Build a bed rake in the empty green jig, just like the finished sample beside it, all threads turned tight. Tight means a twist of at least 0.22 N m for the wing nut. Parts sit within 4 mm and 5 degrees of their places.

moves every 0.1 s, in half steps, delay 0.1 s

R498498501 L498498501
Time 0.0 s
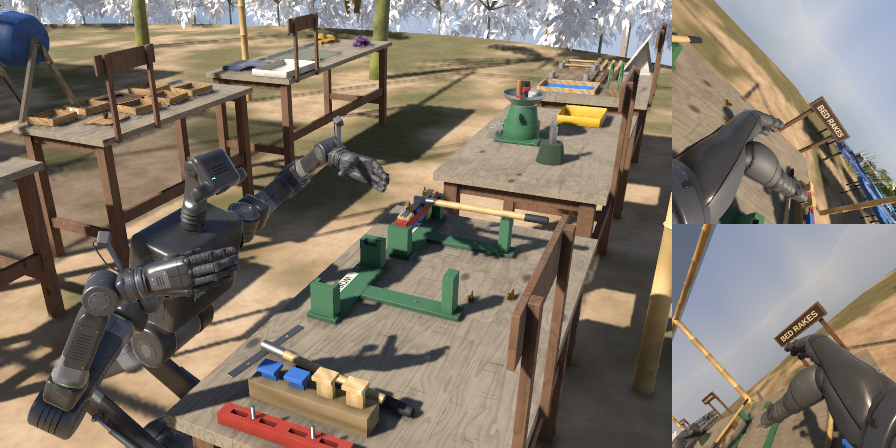C524 R435642539568501573571472435096t515488623i521606624m504606625r487607622l472604602e351720517 L513648663495506400401487504096t515512623i521394624m504394625r487393622l472396602e456687766

R498494501 L498494501
R497484502e503490500 L497484502e497486502
R494472502499500498500e505480504 L494472502499500498500e492472503
R492462503e502470506 L492460503e492460503
R494454502e498460507 L494454502e502462499
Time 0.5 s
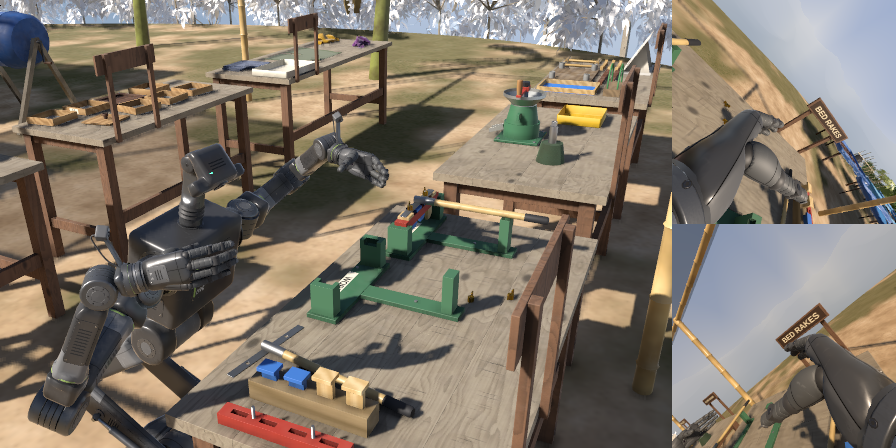C524 R434638540568501574571471435096t515488623i521606624m504606625r487607622l472604602e351718517 L513643663495506400401487504096t515512623i521394624m504394625r487393622l472396602e456684767

R497446502e495446504 L498444501e509462495
R498438501e492438503 L498438501e520466490
R500446500e492444503 L500448500e514466492
R500452500e494452505 L500454500e508466494
R502460499e496460508 L500458500e499462498
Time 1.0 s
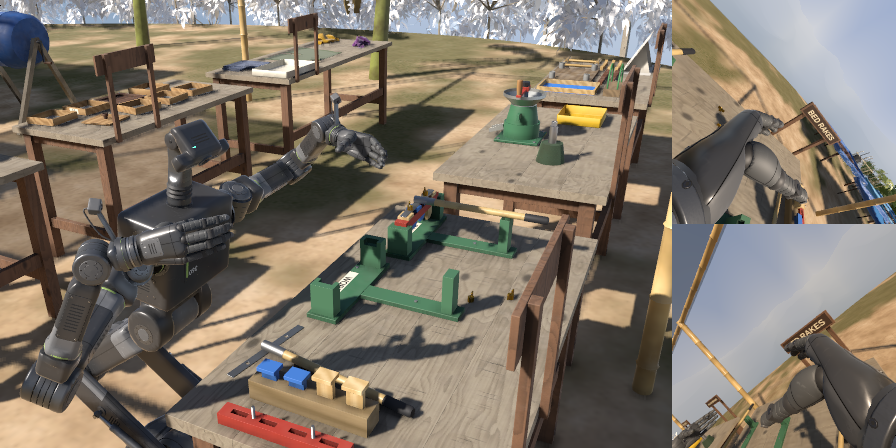C524 R433624540568501574571471436096t515488623i521606624m504606625r487607622l472604602e350704518 L512630664495506400401487504096t515512623i521394624m504394625r487393622l472396602e458675765

R502456499e495454506 L500456500e502462496
R502456499e493454508 L502454499e502460496
R500452500e494452505 L502452499e505462494
R502456499e495454506 L503456500e504462495
R502456499e496454505 L503456500e502462496
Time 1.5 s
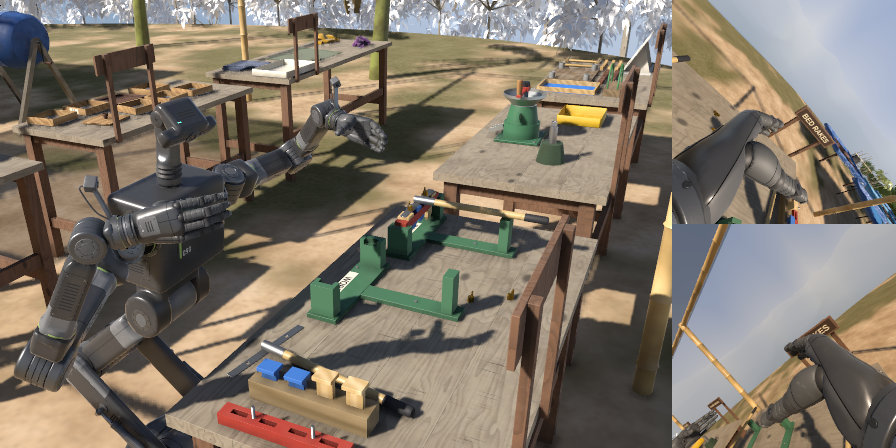C524 R433613540568501574571471435096t515488623i521606624m504606625r487607622l472604602e349692520 L512618664495506400401488504096t515512623i521394624m504394625r487393622l472396602e459665764

R502456499e496456505 L502458499e502462496
R502454499e495454504 L502456499e504462495
R502456499e495454504 L502458499e504464495
R503458500e495456504 L503458500e504464495
R503460500e498458504 L502460499e502464496
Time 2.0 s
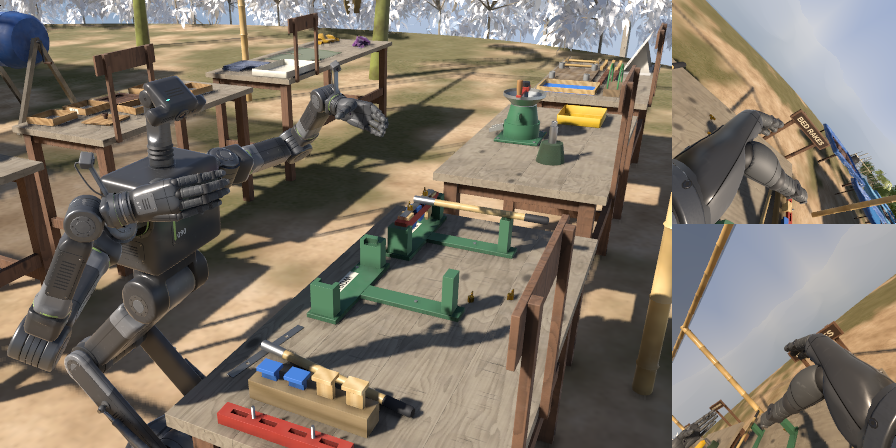C524 R434602540568501574571471435096t515488623i521606624m504606625r487607622l472604602e348680521 L512607664495506400401487504096t515512623i521394624m504394625r487393622l472396602e460656763

R503460498e498458504 L503460498e502464496
R503460498e498458504 L503460498e504464495
R503458498e498456504 L504458499e504464495
R502460499501500502500e501460504 L503460500501500502500e500462497
R503468500e501466507 L503468500e496462501
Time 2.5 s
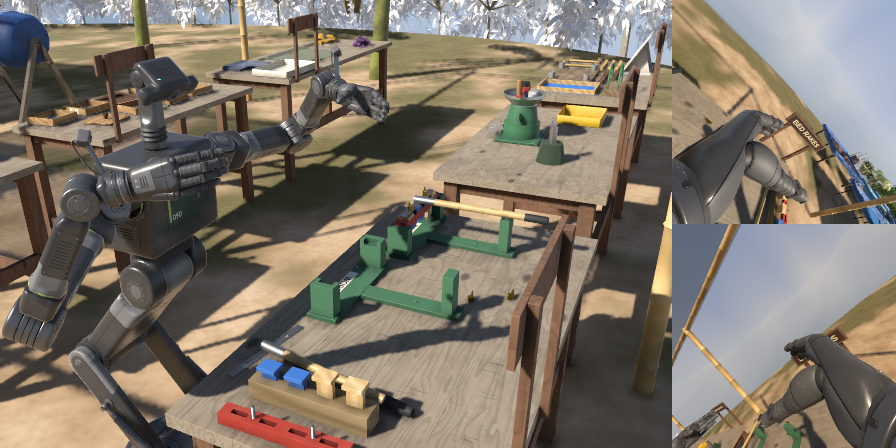C524 R434592539568501573571471435096t515488623i521606624m504606625r487607622l472604602e347669522 L513597663495506400401488504096t515512623i521394624m504394625r487393622l472396602e461647761

R503478500e499478506 L502480499e497474500
L502490499e502492496
hold
R502498499
L500496500
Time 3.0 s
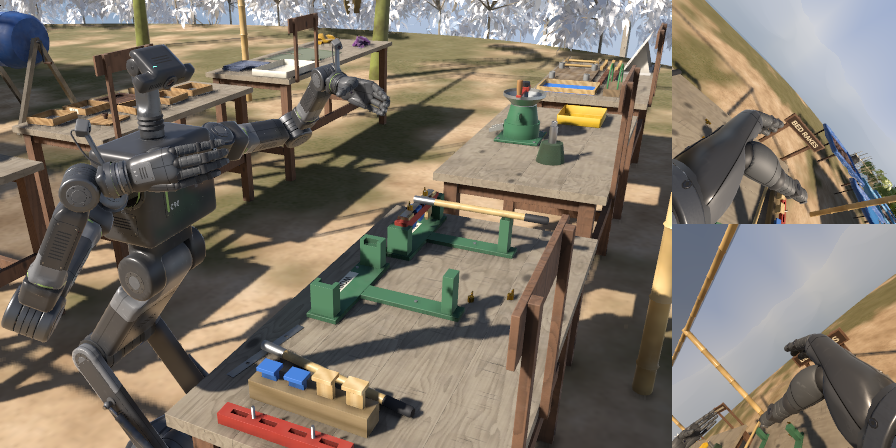C524 R435588539568501574571472435096t515488623i521606624m504606625r487607622l472604602e347665523 L513594663495506400401487504096t515512623i521394624m504394625r487393622l472396602e460642761

R500496500
hold
B500499500
B500492500
B499481500
B499470500
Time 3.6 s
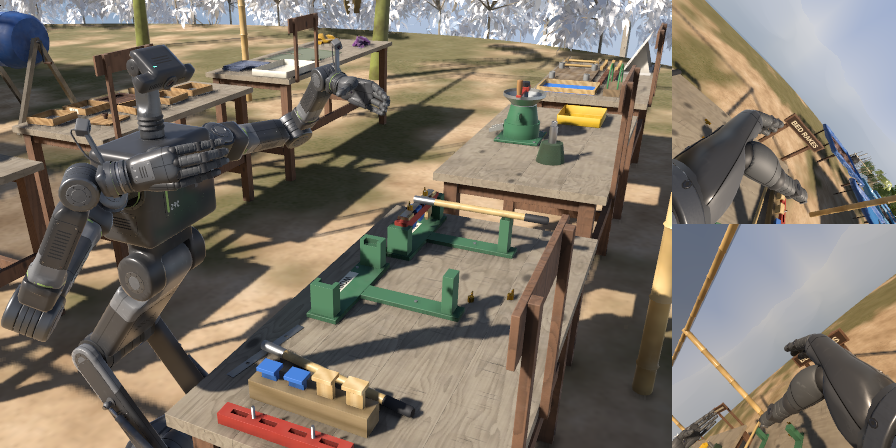C524 R435588539568502574571472435096t515488623i521606624m504606625r487607622l472604602e347664522 L513594663495506400401487504096t515512623i521394624m504394625r487393622l472396602e460642760

B499460500
B498450500
B498444500
B498442500
B498441500
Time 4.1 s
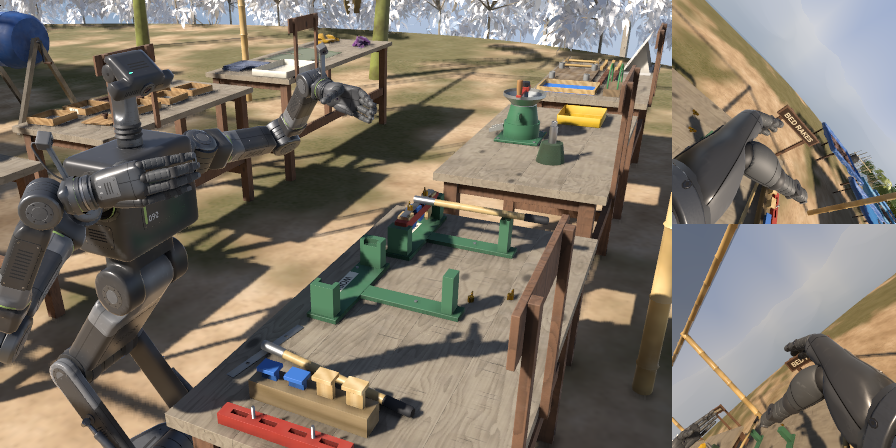C524 R424588518568501573571472435096t515488623i521606624m504606625r487607622l472604602e336665502 L502593642495506400401487504096t515512623i521394624m504394625r487393622l472396602e450642739

B498443501
B498446500
B498453500
B498461500
B499471500
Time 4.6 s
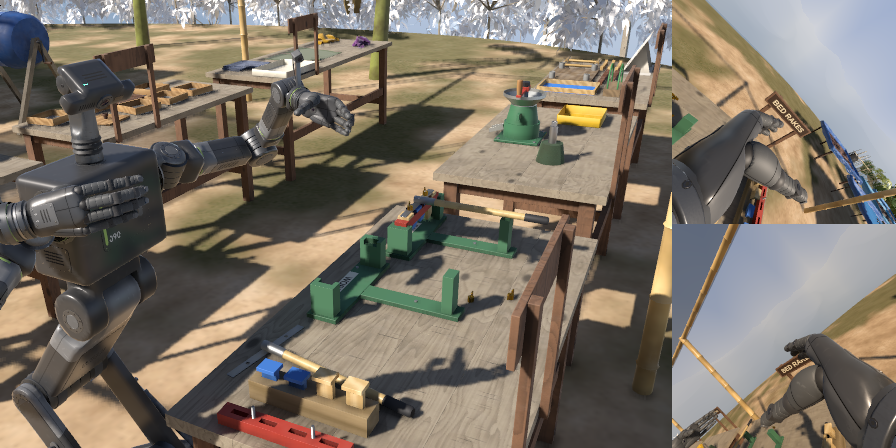C524 R408588489568501574571472435096t515488623i521606624m504606625r487607622l472604602e321664472 L487593613495506400401487504096t515512623i521394624m504394625r487393622l472396602e434642710

B500482500
B500493500
hold
hold
hold
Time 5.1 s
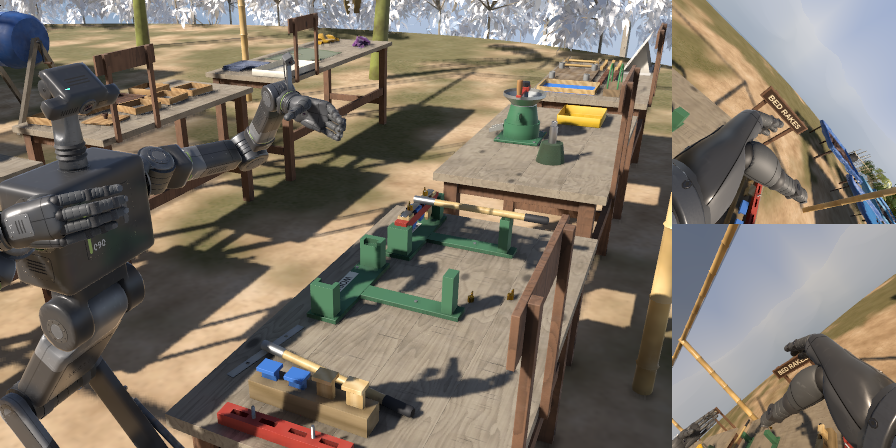C524 R406588484568501574571472435096t515488623i521606624m504606625r487607622l472604602e318664467 L485593608495506400401487504096t515512623i521394624m504394625r487393622l472396602e431642706

hold
hold
hold
hold
hold
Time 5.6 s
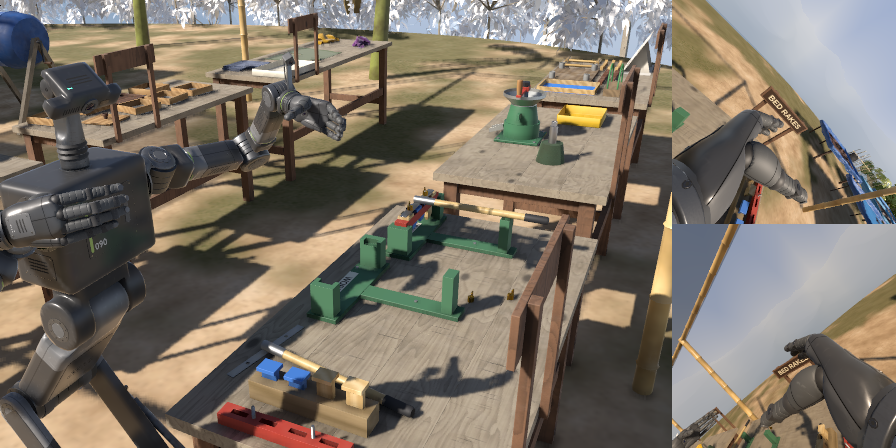C524 R406588484568501574571472435096t515488623i521606624m504606625r487607622l472604602e319664468 L484593608495506400401487504096t515512623i521394624m504394625r487393622l472396602e432642706

hold
hold
hold
Lr500503501
Li501500500m501500500r500525500l501510505
Li502500500m502500500r501555484l504540505
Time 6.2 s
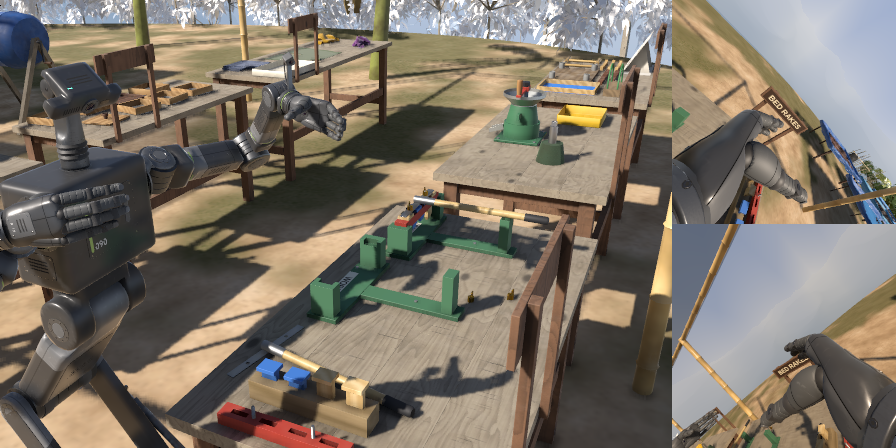C524 R406588484568501574571472435096t515488623i521606624m504606625r487607622l472604602e319664468 L484593608495506400401487504096t515512623i521394624m504394625r487394622l472396602e432642706

Li502500500r502557458l507562483
Lr502535448l506550456
Lr501511468l503521457
Ll500501478
Lr501500498l500499495
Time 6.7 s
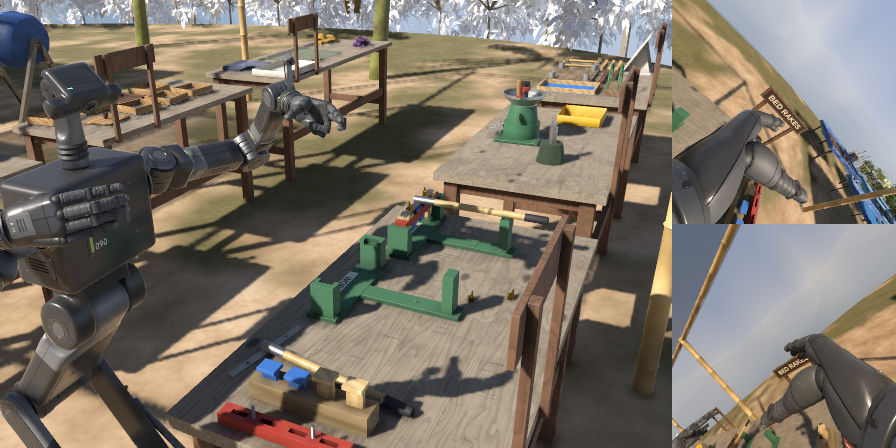C524 R406588484568501574571472435096t515488623i521606624m504606625r487607622l472604602e319664468 L484593608495506400401487504096t515512623i523394624m506394625r490460572l479463568e432642706

L500500497502502499500t500497501i500506501m500503500r500500495l500499496
L499508488504506492500t500491501i500512501m500509500
L498518478506510485500t500488501i500514500m500512500r500500497
L499530466511516479500t500488500i501512500m500512500
L498538456515522473500t500489500i501512500m500512500
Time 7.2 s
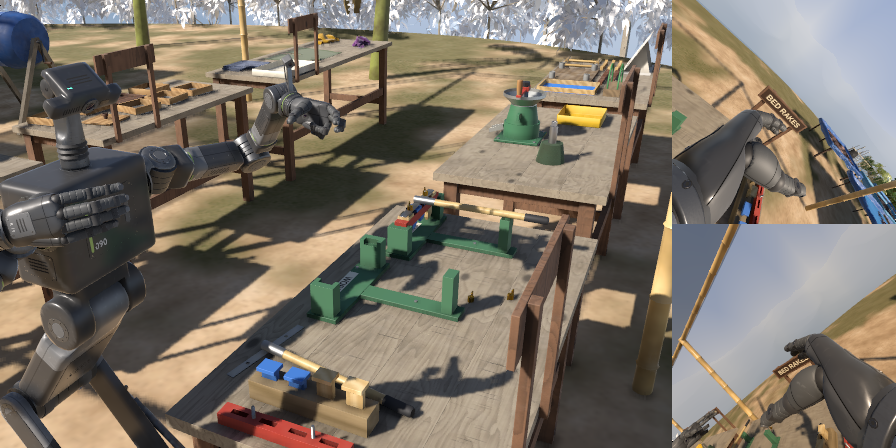C524 R406588484568501574571472435096t515488623i521606624m504606625r487607622l472604602e319664468 L484595606492509401401492507084t515503624i523407625m506403625r490460566l478460560e433643705

L495548445519526465500t500488500i500506500m500512500
L495556435521530458500t500493500i500505500m500511500
L493562429523534454500t500495500i500504500m500505500
L492562428523536452500t500496500m501503500
L491562426523536452500t500496500
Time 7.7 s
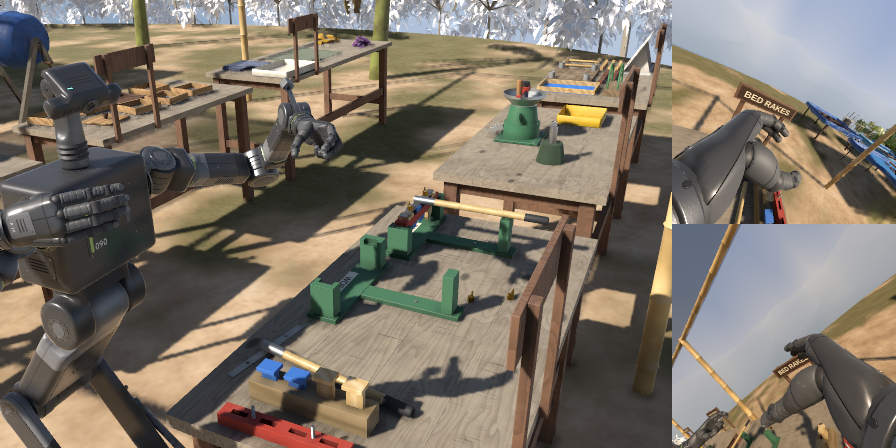C524 R406588484568501574571472435096t515488623i521606624m504606625r487607622l472604602e319664468 L482609592475531408407519532055t515489624i524419625m506420625r490460566l478460560e441652694

L490564425525536450500t500496500i500502500m500503500
L490564425525534450500t500489499i499506500m500507499r500499498l500500498
L488564426525534450500t499500500i499500500m499500500r500499500l500501500
L488564426523534452500t500503500i500498500m500498500r500500501
L488564426525536450500
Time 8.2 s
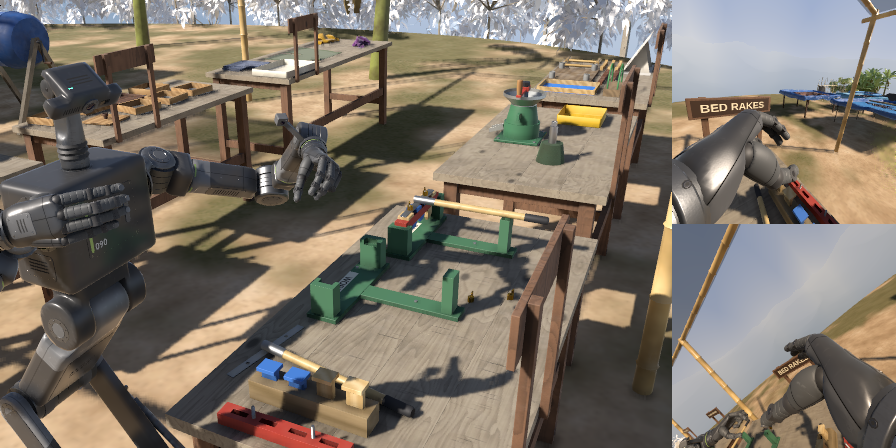C524 R406588484568501574571472435096t515488623i521606624m504606625r487607622l472604602e319664468 L480627573469561428436543564041t515480624i523424625m506425625r490459565l478461559e450659676

L488564426525536450500
L485564425525536450500
L485564428524534453500
L485564428523534452500
L485564428523534452500
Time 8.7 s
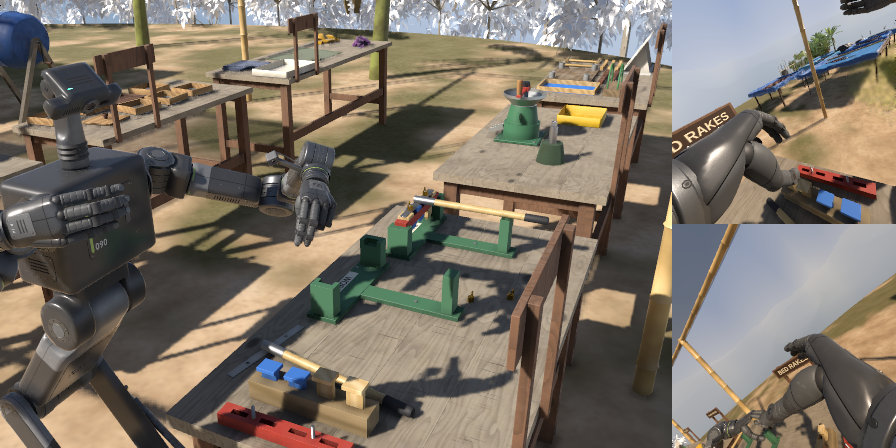C524 R406588484568501574571472435096t515488623i521606624m504606625r487607622l472604602e319664468 L477645554481586453480544588049t515485624i524421625m506422625r490460566l478461560e456659656

L482566428523536452500
L482566428523536452500
L482566428525536450500
L483566429523534452500
L483566429523534452500e492480425
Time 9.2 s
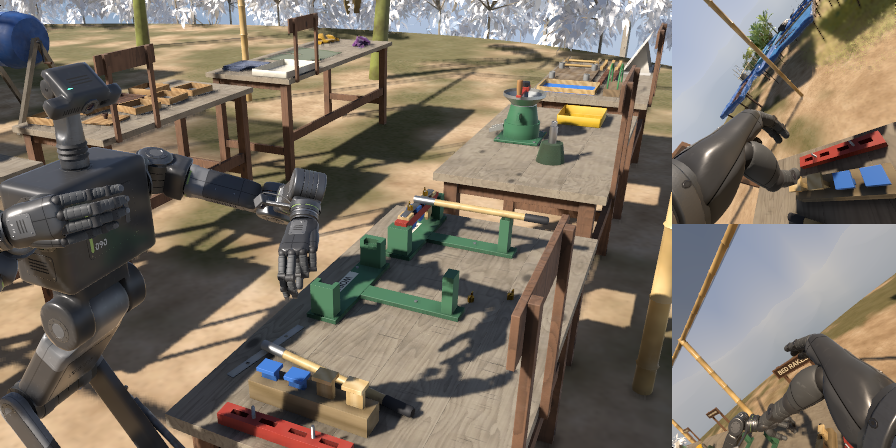C524 R406588484568501574571472435096t515488623i521606624m504606625r487607622l472604602e319664468 L474663536509596475524522594049t515485624i524421625m506422625r490460566l478461560e457655636

L483568432522534453500
L484566437521532456500
L484572447519528462500
L488578459514522469500
L493582475508514481500
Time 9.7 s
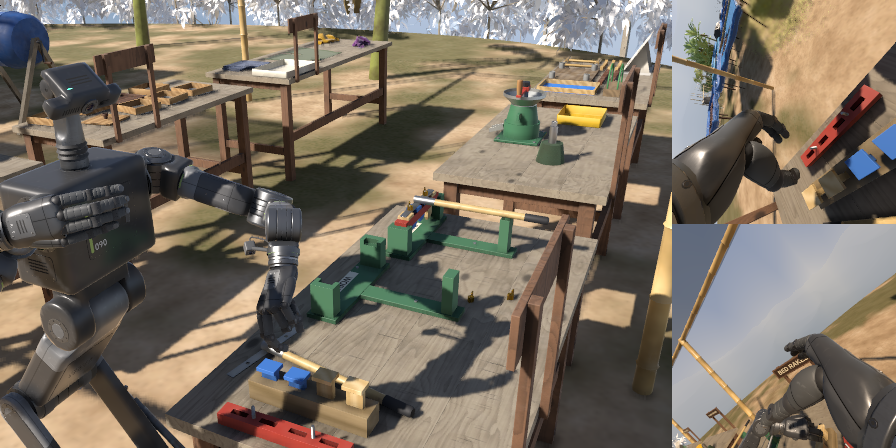C524 R406588483568501574571472435096t515488623i521606624m504606625r487607622l472604602e318664468 L472680519541590487553488584049t515485624i524421625m506421625r490460566l478461560e454652617

L496576488504508489500
L499556498
L497538502
L498520504
L498510501
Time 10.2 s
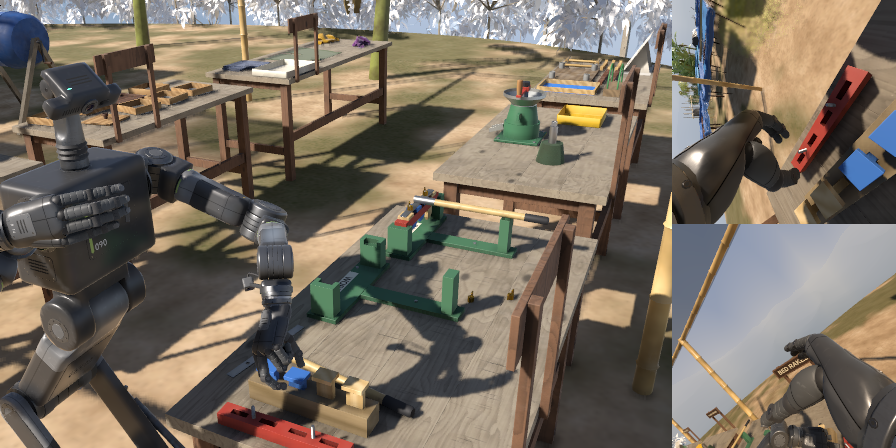C524 R406588484568501574571472435096t515488623i521606624m504606625r487607622l472604602e318664468 L471697515549587488557479579049t515485624i524421625m506421625r490460566l478461560e450659614

hold
hold
hold
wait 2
L499496506
L498494507
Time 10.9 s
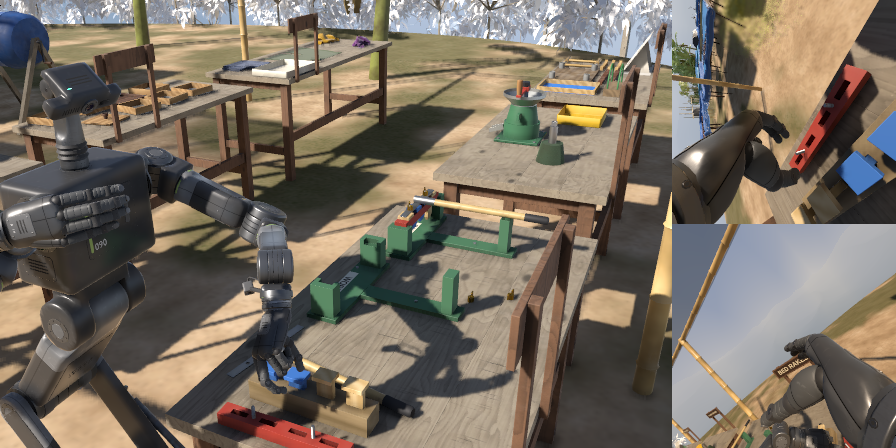C524 R406588484568501574571472435096t515488623i521606624m504606625r487607622l472604602e319664468 L471699515549587488557479580049t515485624i524421625m506421625r490460566l478461560e450660613

hold
hold
hold
L496516498498496501500
L491536495496492501500
L484560489492488503500
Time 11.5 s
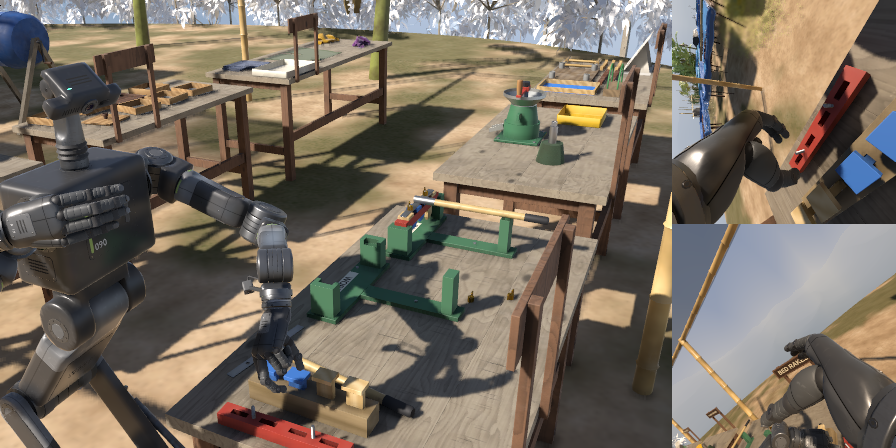C524 R406588484568501574571472435096t515488623i521606624m504606625r487607622l472604602e319664468 L471699515549587488556480580049t515485624i524421625m506421625r490460566l478461560e450660614

L482570486491486505500e483538498
L481578485491484505500
L482578486491484505500
L485568491492488503500
L492556496t500497500i500503500m500503500
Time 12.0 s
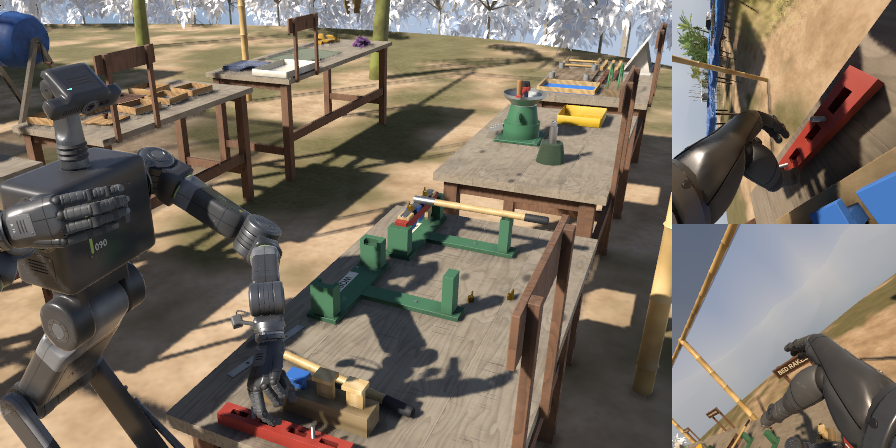C524 R406588484568501574571472435096t515488623i521606624m504606625r487607622l472604602e318664468 L467718511547588488546487588049t515485624i524421625m506421625r490460566l478461560e445670613

L497540500t500491500i500508500m500508500
L500528503t500495500i500502500m500502500
L500514503t501483497i499508499m500507498r500500498l501499498
Lt503470491i499515497m499513496r500500497
Lt504461485i498521494m499519493r500500497l501499497
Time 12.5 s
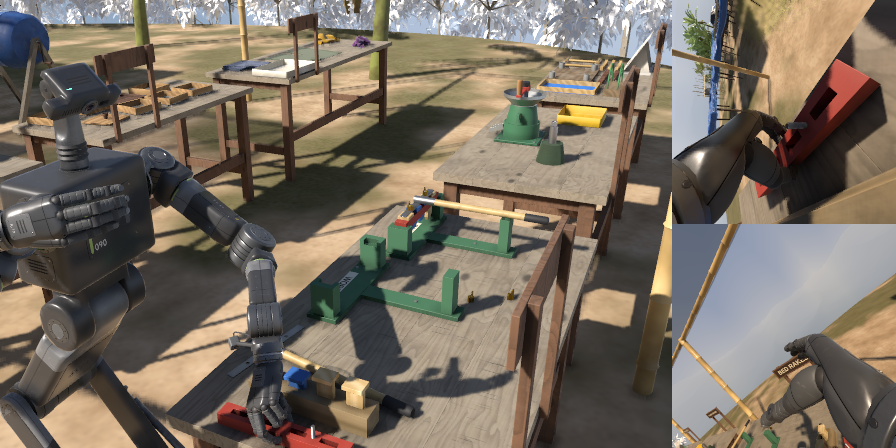C524 R406588484568501574571472435096t515488623i521606624m504606625r487607622l472604602e318664468 L466728510547588488544489589037t515478624i523426625m506427625r490460566l479461559e442675612

Lr500500497
Lt504460484i498522494m500519493r500500497l500500498
Lt504461484i498521494r500500497l500500498
Lt504464486i498520495m500518494r500500497l500500498
Lt503467488i498518496m499516495r500500497l500499498
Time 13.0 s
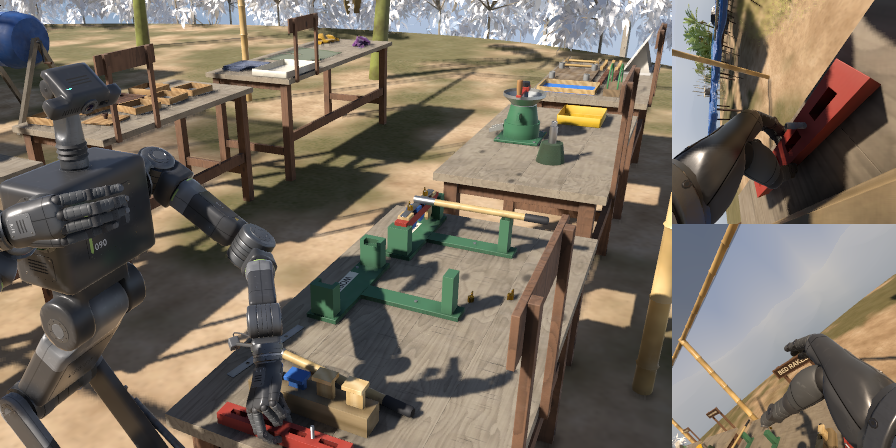C524 R406588484568501574571472435096t515488623i521606624m504606625r487607622l472604602e319664468 L466728510546588488544489589034t515477624i523427625m507428624r490460560l479460554e442675612

Lt503469490i499516496m499514496l500499498
L500486503t502473491i499515496m499513496r500499498l500499498
L500462503t502475493i499514497m500512497l500499498
L504432505497498500500t502477493i499513497m500511496r500499499
L503408510497496500500t502478494m499511496r499499499
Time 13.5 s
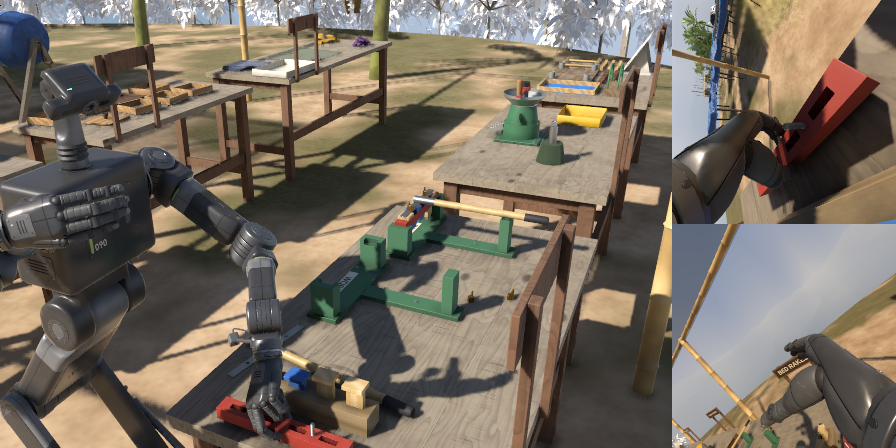C524 R406588483568501574571472435096t515488623i521606624m504606625r487607622l472604602e319664468 L466724510546588488544489589035t515477624i524427625m507428625r490459557l478459552e443674613

L503396520500494500500i498512497
L506392531500492500500t502477493r500499499
L512398544500488500500t502475493i498513497m500512497r500498499e532456531
L515408559500482500500t502473492i499515497m500513496e532460541
L519418574500478500500t503471491i499516496m500514495
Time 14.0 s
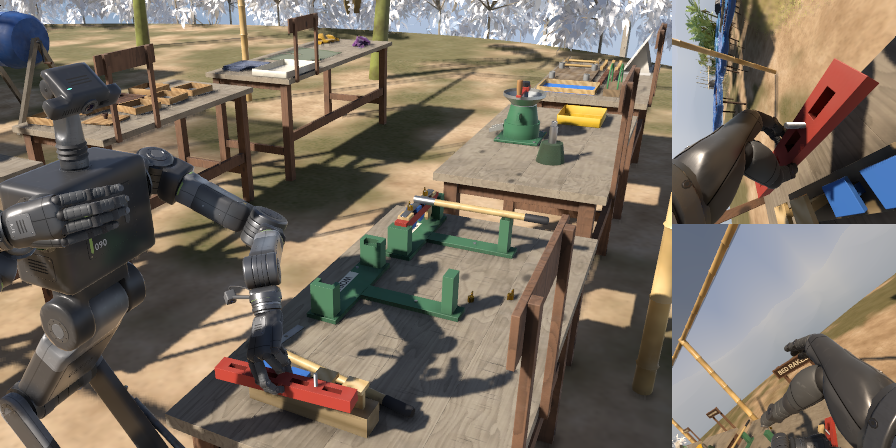C524 R406588484568501574571472435096t515488623i521606624m504606625r487607622l472604602e318664468 L468699518547588491537490592035t515477624i523427625m506428625r490457556l478458551e450665619

L522434587500474500500
L526448599500470500500
L528464608501466502500
L529476612501466502500t502472491i498515496
L528488610503466500500
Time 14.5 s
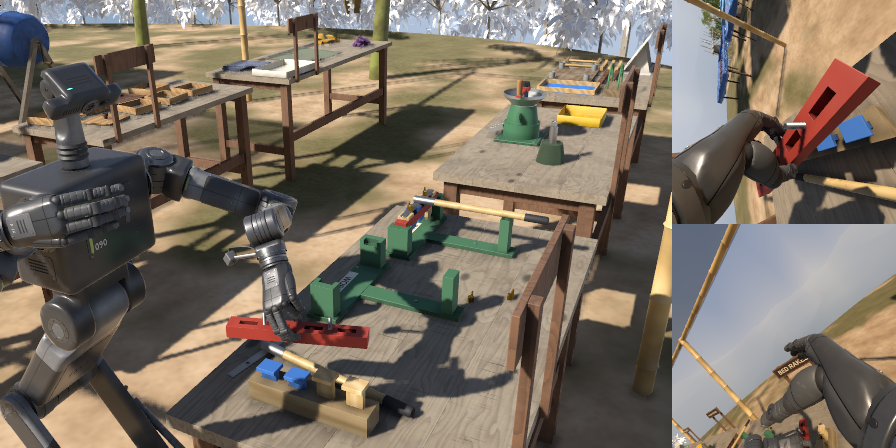C524 R406588484568501574571472435096t515488623i521606624m504606625r487607622l472604602e319664468 L474686541548588503513490599035t515477624i524427625m507428625r490457556l478458551e456661636

L529494612502466499500
L529496612500466500500
L530496614500466500500
L529494612500466500500e488488585
L529494612503466500500e484484583
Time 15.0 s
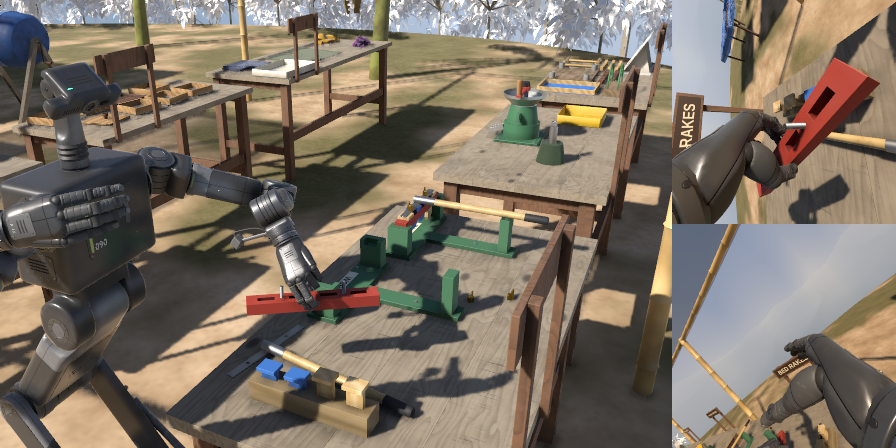C524 R406588484568501574571472435096t515488623i521606624m504606625r487607622l472604602e319664468 L481685570545588517483490598035t515477624i524428625m507428625r490457556l478458551e454661659

L529494612503466500500e480484582
L530496614500466500500
L530496611500466500500
L530494611500466500500
L530494611500466500500
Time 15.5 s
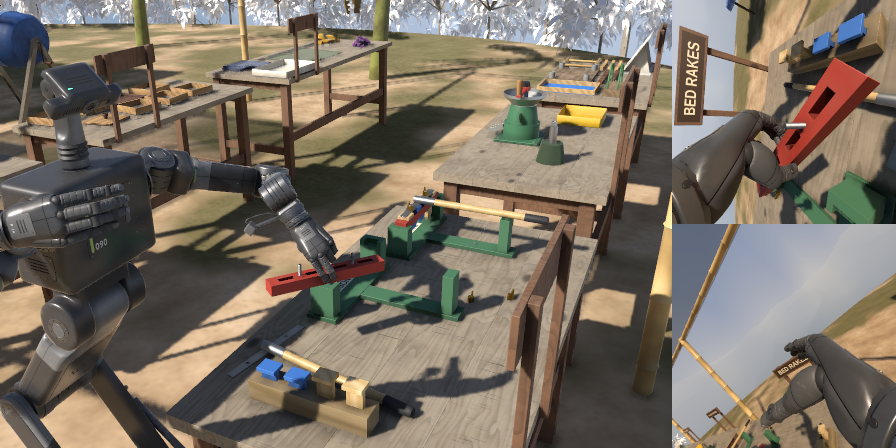C524 R406588484568501574571472435096t515488623i521606624m504606625r487607622l472604602e319664468 L489684599538588529455490589035t515477624i524428625m507428625r490457556l478458551e448657680

L530496614503466500500
L532496612503466500500
L532496612500466500500
L532494612500466500500
L530496611500466500500
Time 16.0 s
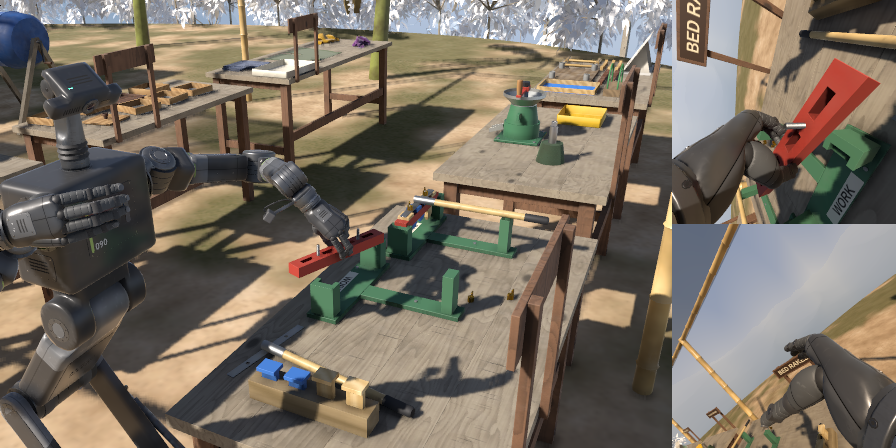C524 R406588484568501574571472435096t515488623i521606624m504606625r487607622l472604602e319664468 L496683628527588539431490571035t515477624i524428625m507428625r490457556l478458551e438651697

L530496611502466499500
L530506604502468499500
L526522592500472500500
L520542571500478500500
L512556544500486500500
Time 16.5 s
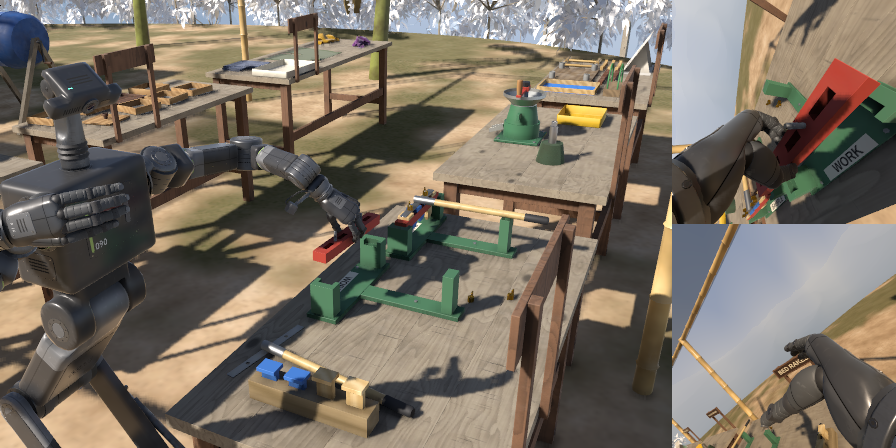C524 R406588484568501574571472435096t515488623i521606624m504606625r487607622l472604602e319664468 L503686655515588545414490550035t515477624i524428625m507428625r490457556l478458551e429644708

L507558522
L503546508502498499500
L500528500
L499516498
L499506498
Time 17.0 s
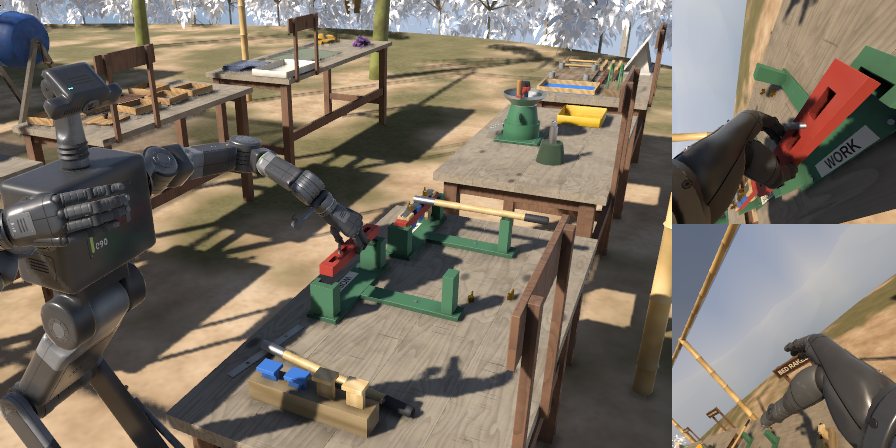C524 R406588484568501574571472435096t515488623i521606624m504606625r487607622l472604602e319664468 L504699659514588546412490546035t515477624i524428625m507428625r490457556l478458551e427645709

hold
hold
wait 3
L499498496
hold
hold
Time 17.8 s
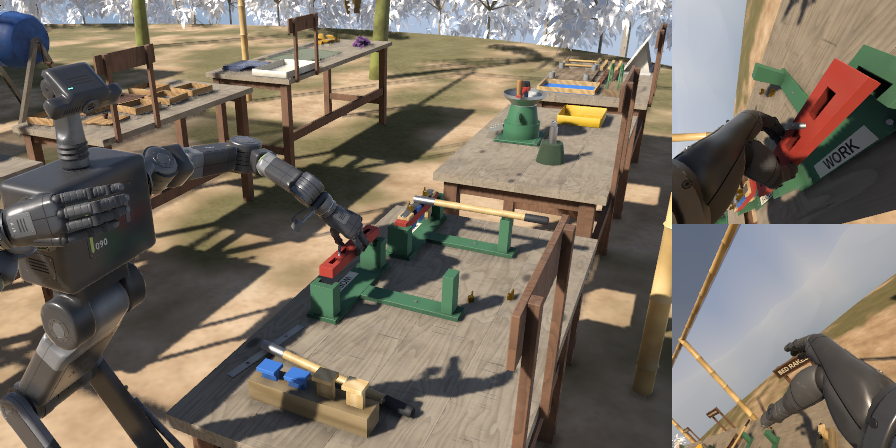C524 R406588484568501574571472435096t515488623i521606624m504606625r487607622l472604602e319664468 L504699659514588546412490546035t515477624i524428625m507428625r490457556l478458551e427646709

hold
L500504497
L499508496504500499500
L498510494
L498504497
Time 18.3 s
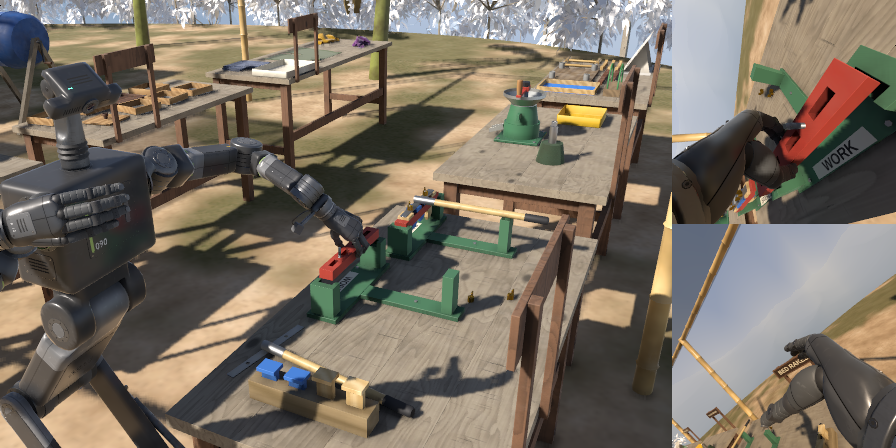C524 R406588484568501574571472435096t515488623i521606624m504606625r487607622l472604602e319664468 L504700658514587548412489546035t515477624i524428625m507428625r490457556l478458551e427646708

hold
L500498500
hold
hold
hold
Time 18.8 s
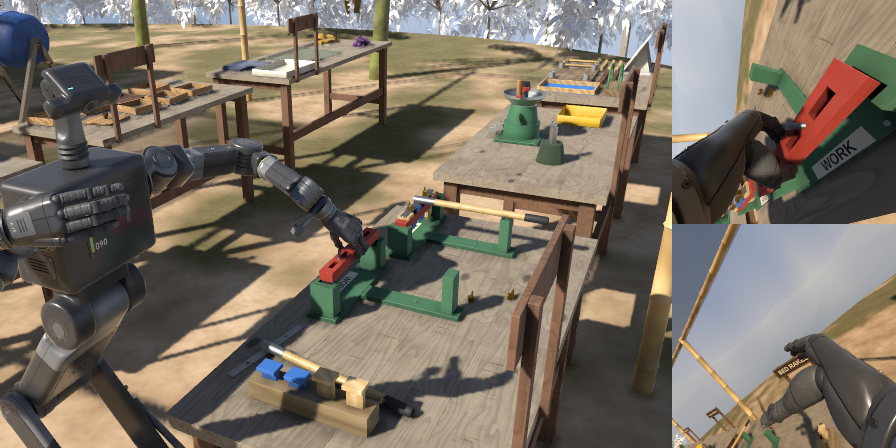C524 R406588484568501574571472435096t515488623i521606624m504606625r487607622l472604602e319664468 L504701658514587548412489546035t515477624i524428625m507428625r490457556l478458551e428647708

L499494498499502498500
L499492498
hold
L500498500
Lt503472492i499514497m499513496
hold
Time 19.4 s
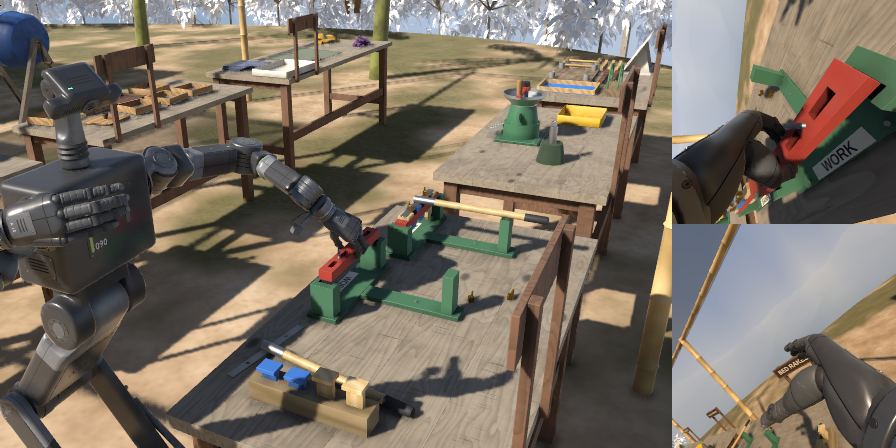C524 R406588484568501574571472435096t515488623i521606624m504606625r487607622l472604602e319664468 L504701658515587547412490546035t515477624i524428625m507428625r490457556l478458551e427647708

hold
Lt503474492
hold
L499498498t502476493i498513497m499512496
L497502500
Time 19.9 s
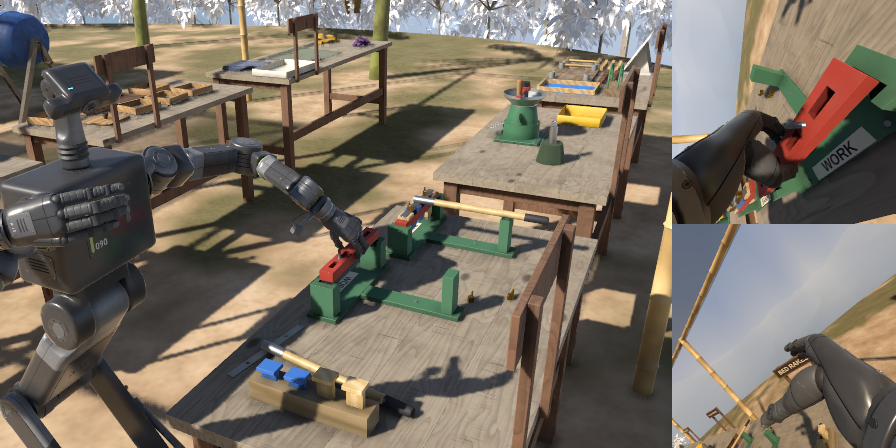C524 R406588484568501574571472435096t515488623i521606624m504606625r487607622l472604602e319664468 L504701658515587547412490546035t516477624i524427625m506428625r490457556l478458551e427647708

L497506500
L499508498
L499508498e503498498
L499510498e503496498
L500510500
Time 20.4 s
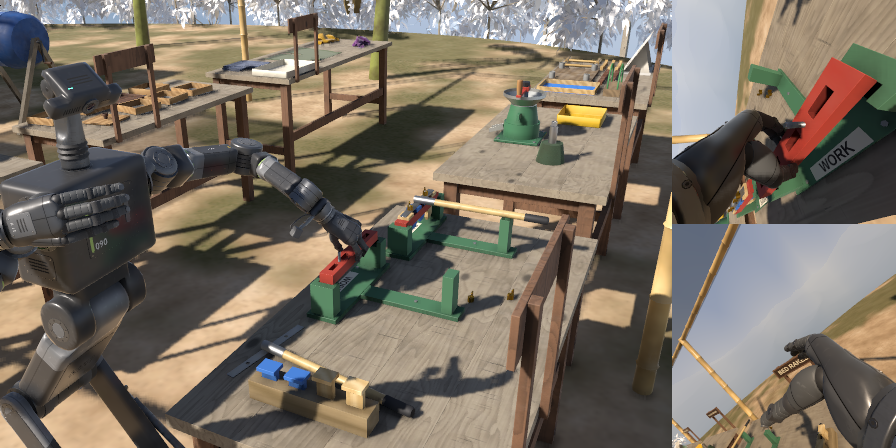C524 R406588484568501574571472435096t515488623i521606624m504606625r487607622l472604602e319664468 L503703658515587547412490546035t516477624i523427625m506428625r490457556l478458551e427647708

L500498500t502475493i499514497
hold
hold
hold
hold
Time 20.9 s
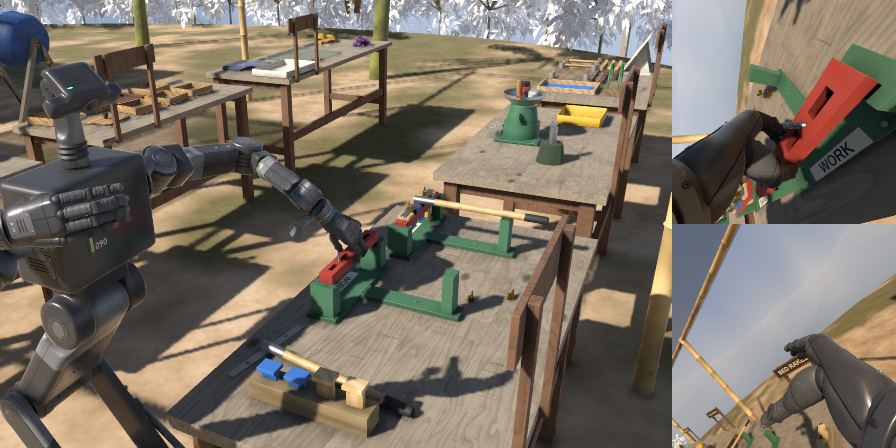C524 R406588484568501574571472435096t515488623i521606624m504606625r487607622l472604602e319664468 L503703658515587547412490546035t515477624i524427625m506428625r490457556l478458551e428646708

hold
L500488503500502500500
L500482503
L500484503500502500500
L500494500
hold
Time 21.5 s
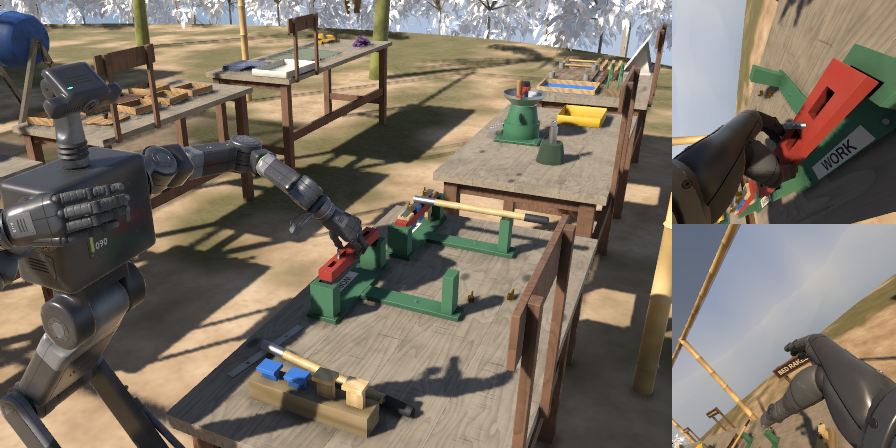C524 R406588484568501574571472435096t515488623i521606624m504606625r487607622l472604602e319664468 L503701658515587547413490548035t515477624i524427625m506428625r490457556l478458551e427645709

hold
hold
L499498498
L499502498
L499504498
L500506500t501474492
